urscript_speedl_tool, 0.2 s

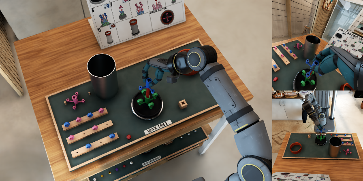R 37 764 446, -32 91 -27, -62 1 79, 11, tips 12 27 104, 20 49 105, 5 52 105. Base. Camera 968, 0 88 47, 100 1 0

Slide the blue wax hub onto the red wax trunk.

speedl(in_tool([-0.012, 0.001, 0.025, 0.00, 0.00, 0.00]), a=5)
rq_move(255)
set_thumb([0.000, 0.000, 0.000])
set_index([0.000, 0.000, 0.000])
set_middle([0.000, 0.000, 0.000])
set_base([0.000, 0.000, 0.00])
